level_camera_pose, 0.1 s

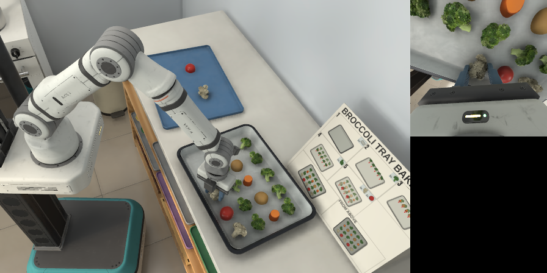R 68 1002 577, 0 100 1, 83 0 -56, 40. Base. Camera 1030, 3 78 63, 100 -4 0
R517750394500600501583500444040 B500500500

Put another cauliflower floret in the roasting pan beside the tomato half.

R517751394500600500583500444055
